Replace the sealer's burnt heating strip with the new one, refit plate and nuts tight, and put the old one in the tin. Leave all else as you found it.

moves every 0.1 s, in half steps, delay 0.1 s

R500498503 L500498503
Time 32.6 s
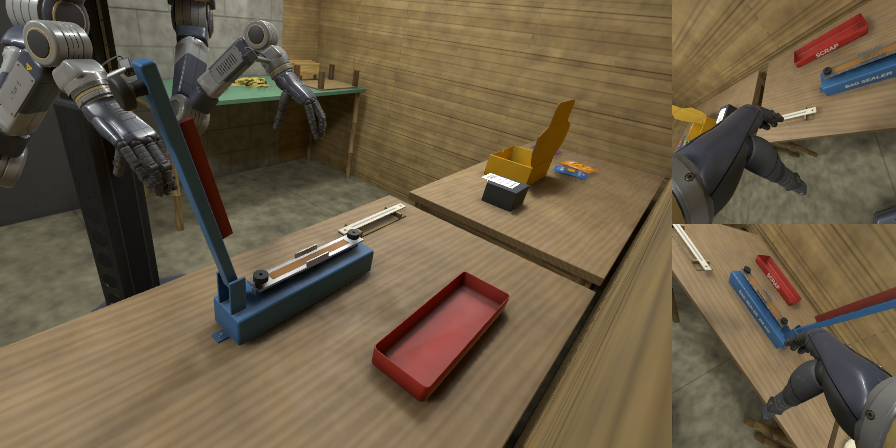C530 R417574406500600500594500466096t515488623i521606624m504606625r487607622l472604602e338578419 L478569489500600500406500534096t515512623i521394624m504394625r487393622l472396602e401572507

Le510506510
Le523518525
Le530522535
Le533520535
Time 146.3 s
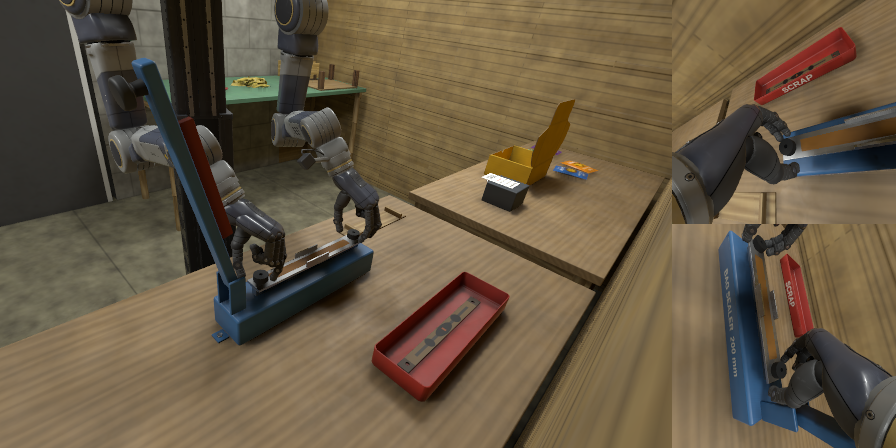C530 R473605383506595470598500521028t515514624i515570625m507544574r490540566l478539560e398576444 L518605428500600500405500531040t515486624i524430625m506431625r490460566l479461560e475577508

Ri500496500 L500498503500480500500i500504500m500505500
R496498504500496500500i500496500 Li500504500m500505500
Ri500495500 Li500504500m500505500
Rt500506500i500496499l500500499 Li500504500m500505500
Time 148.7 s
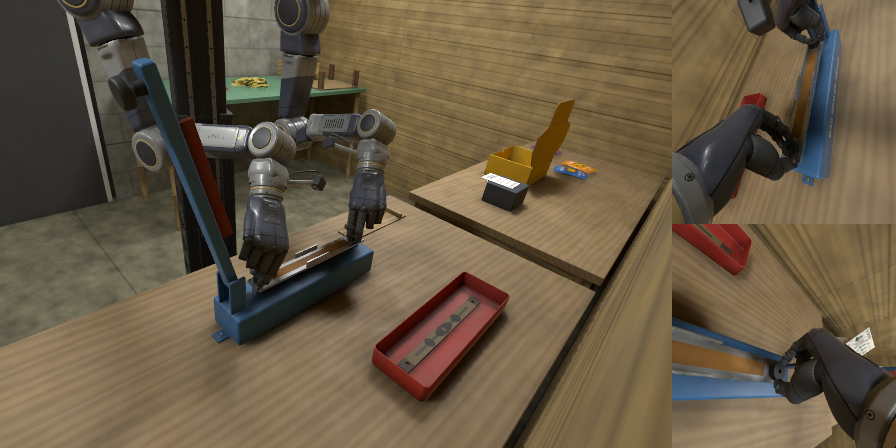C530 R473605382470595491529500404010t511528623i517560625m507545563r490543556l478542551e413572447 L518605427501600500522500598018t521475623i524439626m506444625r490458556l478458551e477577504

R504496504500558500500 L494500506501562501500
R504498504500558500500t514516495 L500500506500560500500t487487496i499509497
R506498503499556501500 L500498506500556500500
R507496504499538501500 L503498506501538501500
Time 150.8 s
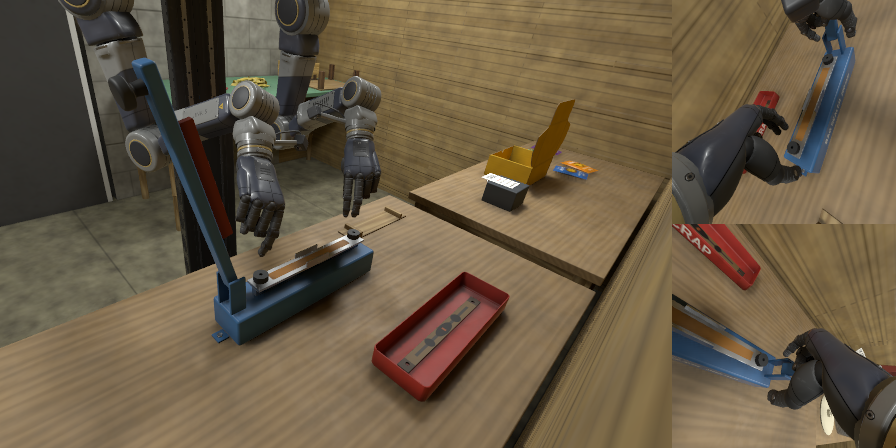C530 R469589391475595481562500421040t514509624i515584625m506543573r490541565l479538558e401575449 L511589434500600500485500599061t515491625i524415625m506415625r490459564l478460558e467576511

R474490536500464500500r500500501l500500501 L470488529500464500500r500501501
R487494518501482501500 L486494514500482500500
L496500504500494500500
R500500500501500499500
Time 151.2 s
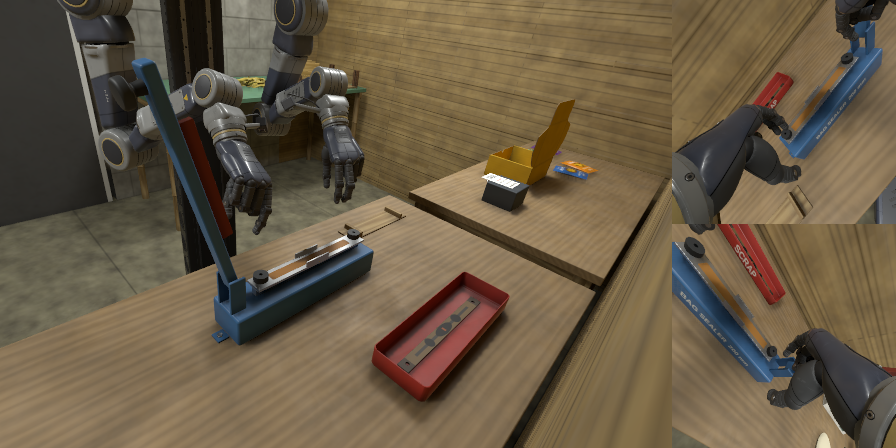C530 R462587399482595474582500443040t515509624i515584625m506543574r490541566l478538559e389577451 L504587441500600500458500591061t515491625i524415625m506415625r490460566l478461559e456572521

hold
R499498501500500500500
hold
R499500501
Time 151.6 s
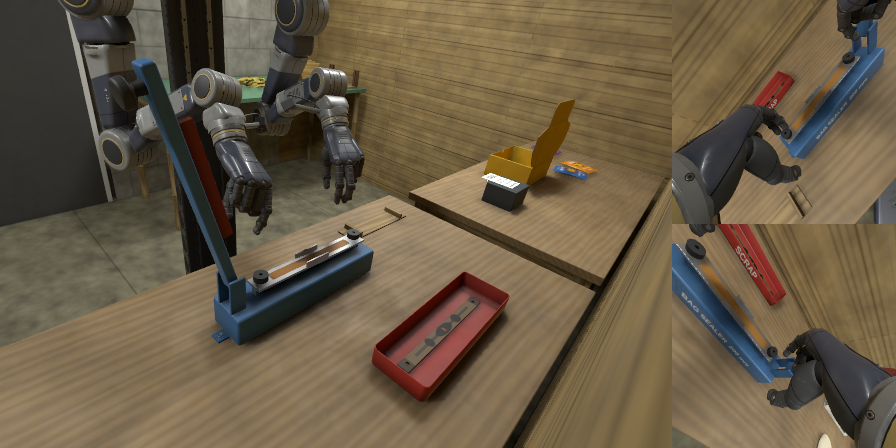C530 R463587399482595475582500443040t515509624i515584625m506543574r490541566l478539559e388577451 L504587441500600500457500590061t515491625i524415625m506415625r490460566l478461559e456572521

hold
hold
R497502500
hold
hold
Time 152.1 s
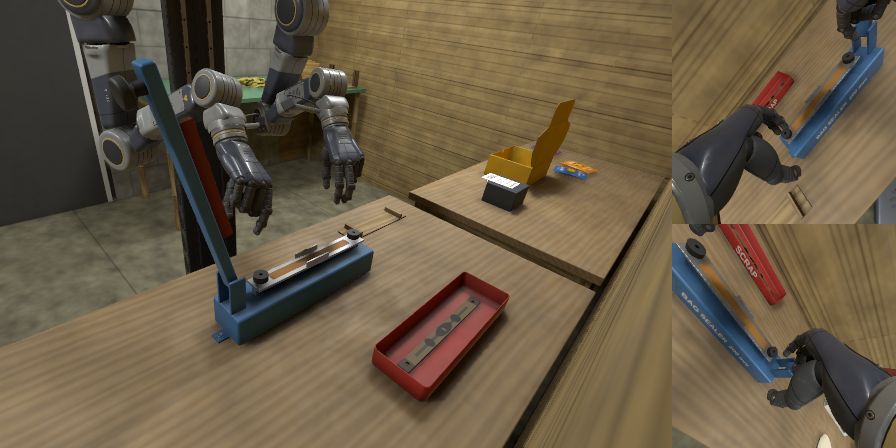C530 R463587399482595475582500443040t515509624i515584625m506543574r490541566l478539559e388577451 L504587441500600500457500590061t515491625i524415625m506415625r490460566l478461559e456572521

hold
hold
hold
hold
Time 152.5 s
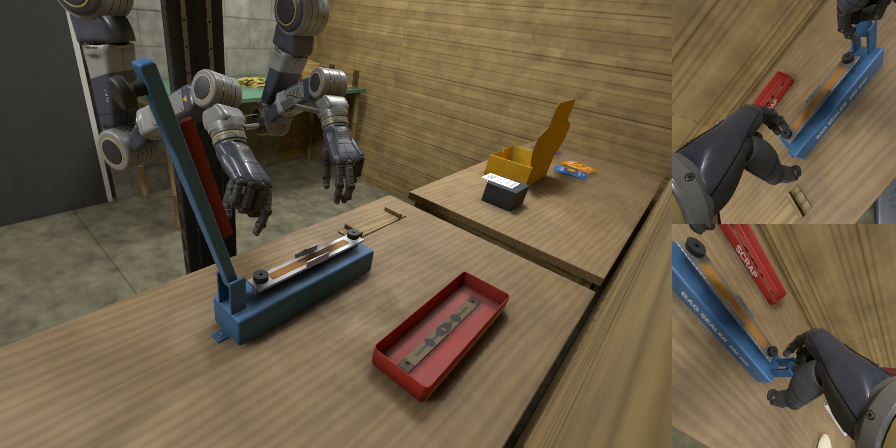C530 R463587399482595475582500443040t515509624i515584625m506543574r490541566l478539559e388577451 L504587441500600500457500590061t515491625i524415625m506415625r490460566l478461559e456572521

hold
hold
hold
hold
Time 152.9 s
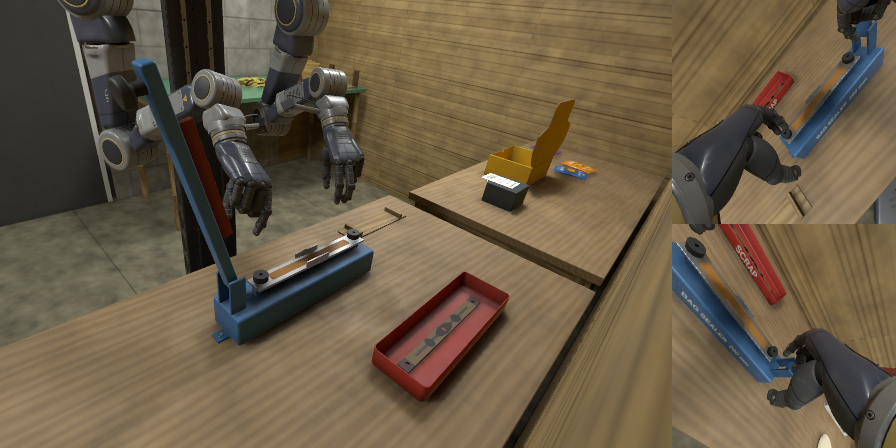C530 R463587399482595475582500443040t515509624i515584625m506543574r490541566l478539559e388577451 L504587441500600500457500590061t515491625i524415625m506415625r490460566l478461559e456572521

done
